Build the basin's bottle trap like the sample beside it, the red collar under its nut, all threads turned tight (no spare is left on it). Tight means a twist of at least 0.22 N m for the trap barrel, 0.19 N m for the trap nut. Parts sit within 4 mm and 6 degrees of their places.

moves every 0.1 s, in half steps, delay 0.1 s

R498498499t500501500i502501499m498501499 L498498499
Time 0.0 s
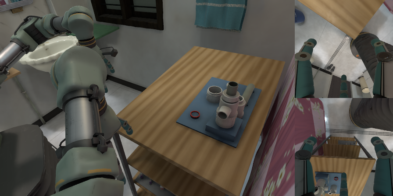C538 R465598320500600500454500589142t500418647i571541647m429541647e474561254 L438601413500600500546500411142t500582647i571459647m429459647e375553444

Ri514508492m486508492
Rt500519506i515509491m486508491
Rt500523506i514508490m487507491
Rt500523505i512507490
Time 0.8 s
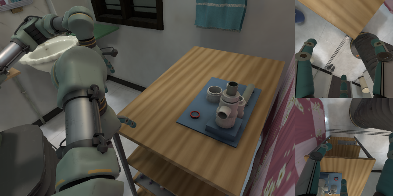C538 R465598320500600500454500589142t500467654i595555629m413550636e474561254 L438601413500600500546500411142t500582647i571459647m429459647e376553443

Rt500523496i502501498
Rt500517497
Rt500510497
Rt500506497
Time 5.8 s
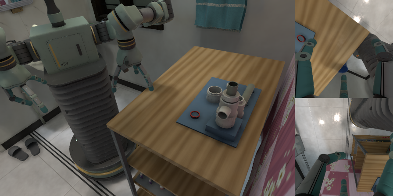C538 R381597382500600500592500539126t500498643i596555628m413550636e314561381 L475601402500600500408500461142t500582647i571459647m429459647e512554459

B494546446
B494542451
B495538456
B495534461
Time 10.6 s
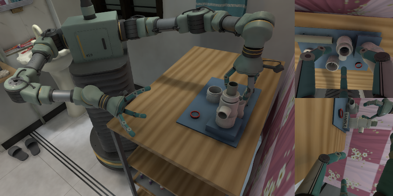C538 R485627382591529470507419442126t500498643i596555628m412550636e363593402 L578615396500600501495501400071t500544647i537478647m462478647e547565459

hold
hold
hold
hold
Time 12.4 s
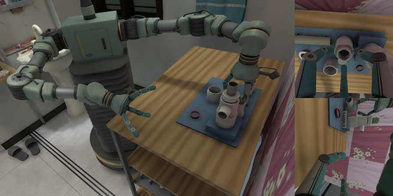C538 R486626381590530469506420440126t500498643i596555628m412550636e364592402 L577623396500600501495501400054t500535647i531482647m469482647e549570461

L497504503498500499500t500494500i496503500m505503500
Lt500494500i496503500m505503500
Lt500494500i496503500m505503500
Lt500494500i496502500m505503500
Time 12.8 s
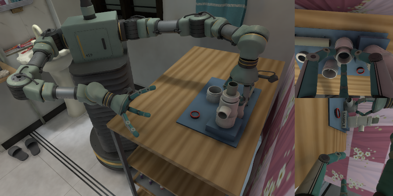C538 R486626381590530469506420440126t500498643i596555628m412550636e364592402 L577625396500600500495500400042t500528647i526485647m475485647e549571461

Lt500500499i496502500m500501500
Lt500494498i494503498m507504497
Lt500485494i483510492m519511491
L495490503t500480492i478513489m524514488
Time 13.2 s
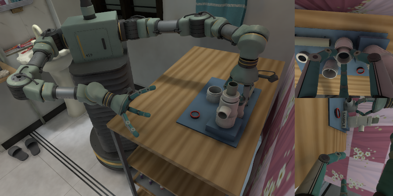C538 R486626381590530469506420440126t500498643i596555628m412550636e364592402 L577625396500600500495500400037t500525647i523487646m476486647e549571461

L495482503500496500500i479512489
L495466506500476500500
L495456509500450500500
L490446518500418500500
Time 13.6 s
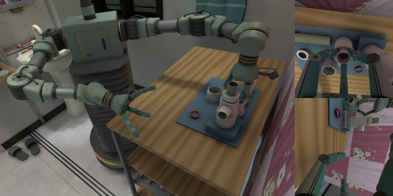C538 R486626381590530469506420440126t500498643i596555628m412550636e364592402 L577620396500600500509500400036t500525647i523487646m477486647e549569461

L486444528500394500500t500480491i476513487m525515486
L483448535500380500500t500478489i473515484m528516483
L481454540500376500500t500476487i471517482m531518481
L480462541500376500500t500476488
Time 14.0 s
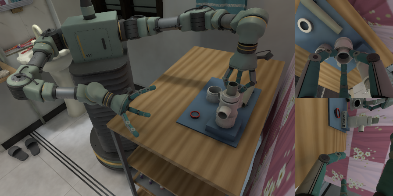C538 R486626382590530469506420440126t500498643i596555628m412550636e364592402 L574611403500600500579500438035t500524646i523487646m477486646e552566468

L482468542500376500500
L480470544500376500500
L479474543500376500500
L479476543502374501500
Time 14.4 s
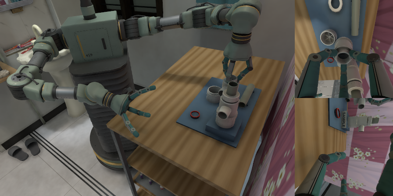C538 R486626381590530469506420440126t500498643i596555628m412550636e364592402 L571606409500600500600500503035t500524646i523487646m477486646e555567476

L480480541502374501500e509502529
L482484542502374501500e509504532
L481486540500376500500e509502529
L483490538500376500500e508500531
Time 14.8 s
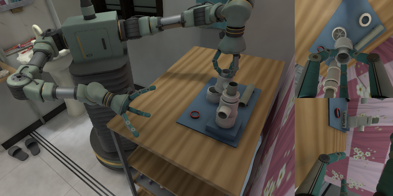C538 R486626381590530469506420440126t500498643i596555628m412550636e364592402 L568604416500600500567500574035t500524646i523487646m477486646e557568483

L484494534500380500500
L489498525502396501500
L491502516502418501500
L493502508500452500500
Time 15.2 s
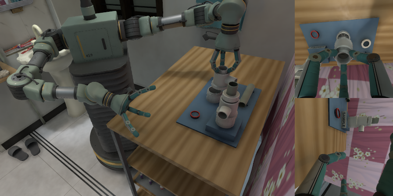C538 R486626381590530469506420440126t500498643i596555628m412550636e364592402 L566604421499600500502500600035t500524646i523487646m477486646e559569487

L496498505500480500500
L497496503
hold
hold
Li470516483
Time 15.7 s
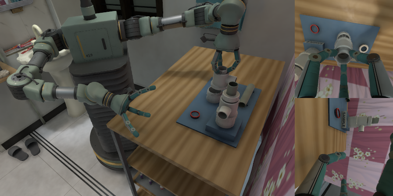C538 R486626381590530469506420440126t500498643i596555628m412550636e364592402 L566604421499600500497500600035t500524646i523487646m477486646e559569487

hold
L497496500
hold
hold
L499496502
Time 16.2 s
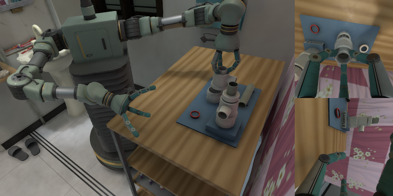C538 R486626381590530469506420440126t500498643i596555628m412550636e364592402 L566604421499600500497500600035t500524646i523486646m477486646e559569487

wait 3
L496496499 B500500501
L491496495 B500501503
L488494489 B500501505
L486496485498502499500 B500501507
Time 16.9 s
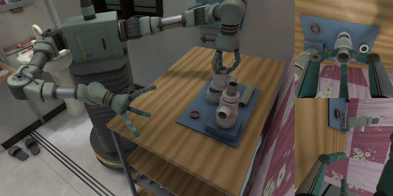C538 R487626382591530470507420440126t500498643i596555628m412550636e365592402 L566604421499600500497500600035t500524646i523486646m477486646e559569487

L482496481498504499500 B499502508
L477496477500506500500 B499503510
L474496472500506500500 B499503512
L472496468500506500500t500477489i471517482m532517480 B500503514
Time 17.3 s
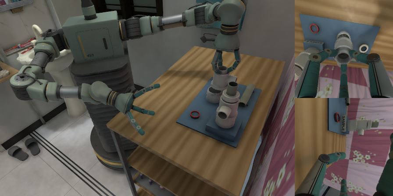C538 R493626385592530473509420440126t500498643i596555628m412550636e369592401 L566604422500600500497500600035t500524646i523486646m477486646e560569488

L468496464500506500500 B500503516
L465496459500508500500 B499504517
L461496456499508502500 B499504518
L460494455497510500500 B499504519
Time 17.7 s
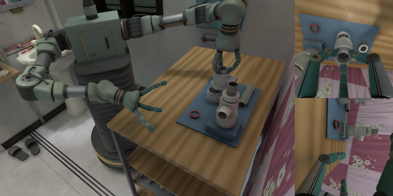C538 R500626389593530477511420441126t500498643i596555628m412550636e376592399 L567604422499600500497500600035t500524646i523487646m477486646e560568488

L458496450498510499500 B499505521
L454496447500510500500 B499505522
L454496444500510500500 B499505523
L451496444500510500500 B498505523
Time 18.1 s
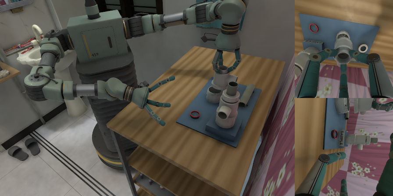C538 R511626397594530484516420442126t500498643i596555628m412550636e386592398 L567604422499600500496500600035t500524646i523487646m477486646e561566489

L451496444498510499500 B498506524
L451496444498512499500 B499505524
L451496441500512500500i470516482m531518480 B499505524
L449496437500512500500 B499505524
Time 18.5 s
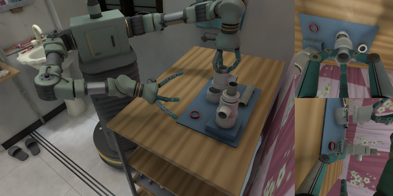C538 R521626405595530491520420443126t500498643i596555628m412550636e396592397 L567604423500600500496500600035t500524646i523487646m477486646e560566490

L448494438500510500500 B499506524
L452496442497510500500 B499506524
L454496444497510500500 B498505524
L452498445500510500500 B498505523
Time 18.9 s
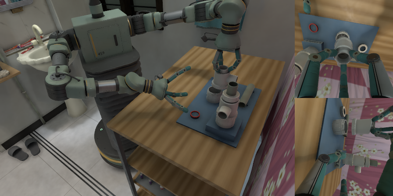C538 R529626412595530497524420445126t500498643i596555628m412550636e406592397 L568604423499600500496500600035t500524646i523487646m477486646e560565491

L451496447500510500500 B499505522
L454496447500510500500 B499505521
L460496449500510500500 B499504520
L461496453498510499500 B499504519
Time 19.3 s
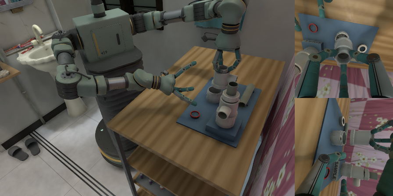C538 R538626422595530504527420446126t500498643i596555628m412550636e416592397 L567604423499600500496500600035t500524646i523487646m477486646e558564490

L463496457498508499500 B499504518
L465496461498508499500 B499504516
L468496464500506500500 B500503514
L469496468500506500500 B500503513
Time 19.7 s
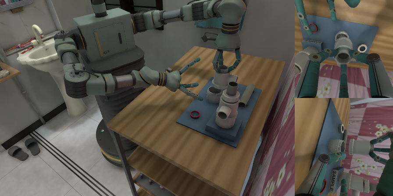C538 R543626428595530508530420448126t500498643i596555628m412550636e423592398 L567604423500600500496500600035t500524646i523487646m477486646e556563491

L474498472500504500500 B499503511
L479496479500504500500 B499502509
L482496484500504500500 B500501508
L485496487 B500501506
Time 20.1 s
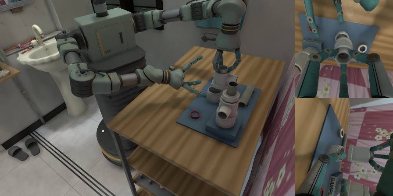C538 R546626432595530511531420449126t500498643i596555628m412550636e427592398 L567604423499600500496500600035t500524646i523487646m477486646e555563490

L489498488 B500501504
hold
hold
L496496502
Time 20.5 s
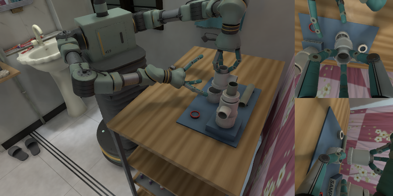C538 R547626432595530511532420449126t500498643i596555628m412550636e428592398 L567604423499600500496500600035t500524646i523487646m477486646e554563490

Lt500478489i469515481
hold
hold
R502520504 L492500501495500493500
R508542507500502500500 L484506500492502485500
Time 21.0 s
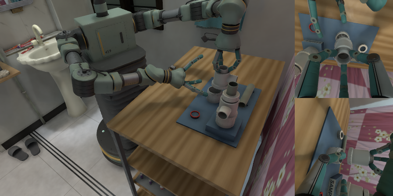C538 R547627432595530511531420449126t500498643i596555628m412550636e428593399 L567604422500600499496501600035t500524646i522486646m477487646e555563490

R522550506 L482510500490502481500
R534540503 L482510500492502482500i470516482
R546528503 L487504499494502489500
R548522499
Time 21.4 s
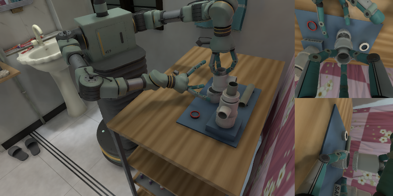C538 R554636433595530511531420448126t500498643i596555628m412550636e433601403 L565607422511599494498507600035t500524646i522486646m477487646e558566494

R548518499 L496496502498500499500
R543514500 L496496502
R527506502
hold
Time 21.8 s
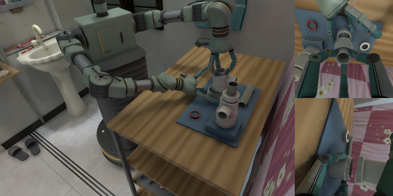C538 R562639433595530511531420448126t500498643i596555628m412550636e440603408 L565607422512599493497507600035t500524646i522486646m477487646e558566494

R499498502
hold
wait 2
Lt499478490i471517482m532516480
hold
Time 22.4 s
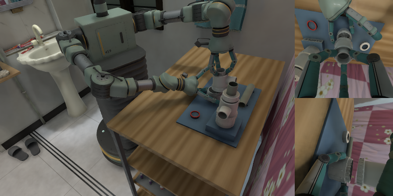C538 R562639433595530511531420448126t500498643i596555628m412550636e440603408 L565607422511599493497507600035t500524646i522486646m477487646e558566494

L497498503
R497496500
hold
hold
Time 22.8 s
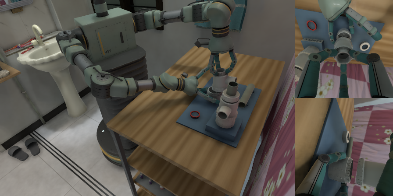C538 R562639433595530511531420448126t500498643i596555628m412550636e440603408 L565607422511599493497507600035t500524646i523487646m478486646e558566494

hold
Rm511494508
Rm514492509
Rm515492508 Lt499478489i469515481m531517480
Rm515491507
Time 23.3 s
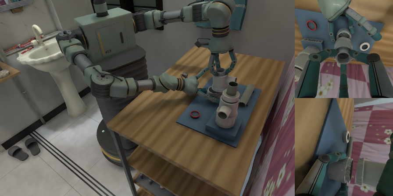C538 R562639433595530511531420448119t500498643i596555628m423544643e440603408 L565607422511599493497507600035t500524646i523487646m478486646e558566494

Rm516491506
Rm516491505
Rm516491505
Rt500502498m516491504
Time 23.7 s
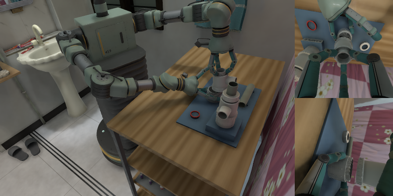C538 R562639433595530511531420448111t500496643i596555628m434539648e440603408 L565607422511599493497507600035t500524646i523487646m477486646e558566494

Rt500504498m516490504
hold
Rt500506498
Rt500507497
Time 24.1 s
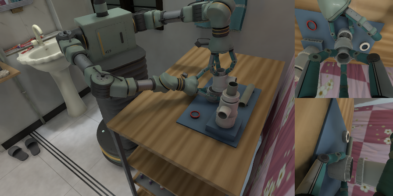C538 R562639433595530511531420448111t500497643i596555628m434539648e440603408 L565607422511599493497507600035t500524646i523487646m477486646e558566494

hold
L495496503
L486500509
L477504520498500499500
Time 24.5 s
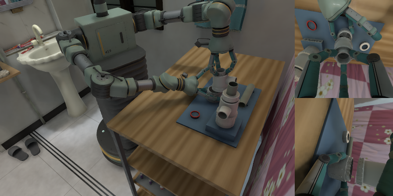C538 R562639433595530511531420448110t500498644i596555628m434539648e440603408 L564607423511599493497507600035t500524646i523487646m477486646e558567495

L469508526497500497500
L469508526
L477512517
L488514508
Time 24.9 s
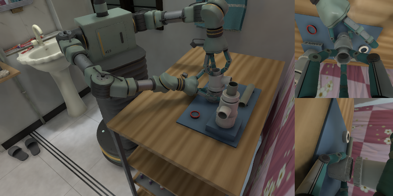C538 R562639433595530511531420448110t500498644i596555628m434539648e440603408 L560609427513599492497509600035t500524646i523487646m477486646e561569499

L498508499
L504502498
L505498497
L505498497
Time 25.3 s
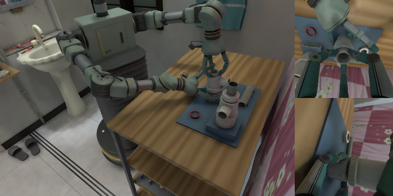C538 R562639433595530511531420448110t500498644i596555628m434539648e440603408 L560611426512599492497508600035t500524646i523487646m477486646e561570499

L507498495502500504500
L508500494505502510500
L511502494508500515500
L511502494508500515500
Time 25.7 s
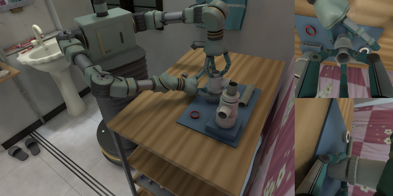C538 R562639433595530511531420448110t500498644i596555628m434539648e440603408 L562611425508599494498506600035t500524646i523487646m477486646e560570497

L505502497506500511500
L501500498505500507500
hold
L497498503
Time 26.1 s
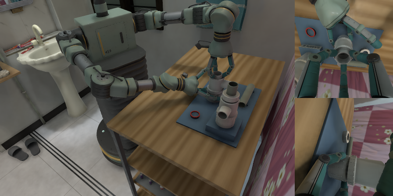C538 R562639433595530511531420449110t500498644i596555628m434539648e440603408 L563612425501600498497502600035t500524646i523487646m477486646e558569494

hold
hold
hold
L497498500500532500500
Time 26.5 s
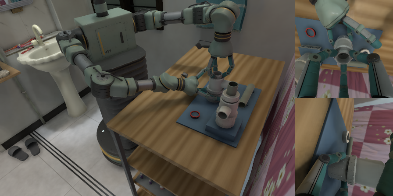C538 R562639433595530511531420449111t500498644i596555628m434539648e440603408 L563612425501600498497502600035t500524646i523487646m477486646e558569495

L497498500500566500500
L499498502500598497500
L499498502500616497500
L499498502500626497500
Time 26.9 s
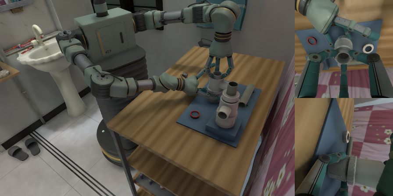C538 R562639433595530511531420448111t500497644i596555628m434539648e440603408 L563612425501600498548501588035t500524646i522486646m477487646e558567495

L499498502501628498500
L497498500501628498500
L497498500500628497500t499478490i471517482
L497498500500628497500
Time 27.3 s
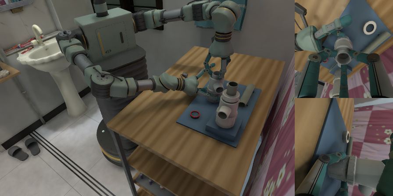C538 R562639433595530511531420448111t500497644i596555628m434539648e440603408 L563612425500600498597500525035t500524646i522486646m476487646e558564496

L497498500500628497500
L497498500501628498500
L497498500501630498500
L497498500500630497500
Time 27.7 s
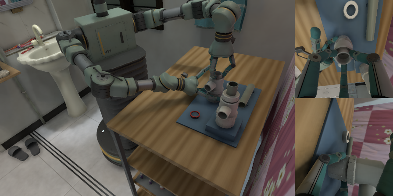C538 R562639433595530511531420448111t500497644i596555628m434539648e440603408 L563612424500600498589499455035t500524646i522486646m476487646e557561495

L497500500500630497500
L496498502500628497500t499478490m533515480
L496498502501628498500
L496500502501628498500
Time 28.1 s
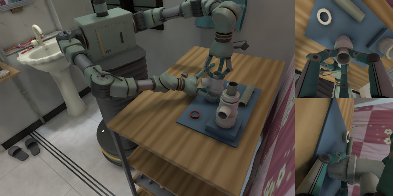C538 R562639433595530511531420449111t500497644i596555628m434539648e440603408 L563612424500600499518499402035t500524646i522487646m477487646e556558495

L494500500500628497500
L496498502500628497500
L496498502500630497500
L497498503500630497500
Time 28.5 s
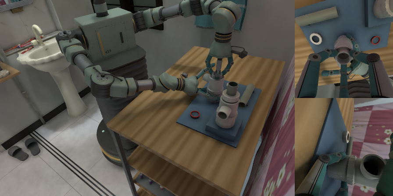C538 R562639433595530511531420449111t500497644i596555628m434539648e440603408 L563613424500600499440499420035t500524646i523487646m477487646e556556495

L496500502500630497500
L497498503501628496500
L497498503501628496500
L497498503501628498500
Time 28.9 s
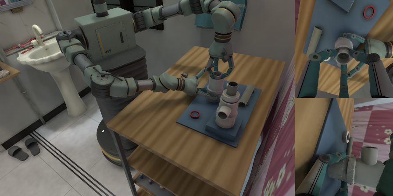C538 R562639433595530511531420448111t500497644i596555628m434539648e440603408 L563613424501600499401501489035t500524646i523487646m477486646e555554496

L497500503501626498500
L497498503500614497500
L497498503500596497500
L497498503501562498500
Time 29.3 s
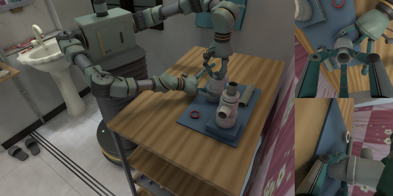C538 R562639433595530511531420448111t500497644i596555628m434539648e440603408 L563613425501600499415501552035t500524646i523487646m477486646e555553496

hold
L497498500500508500500
hold
hold
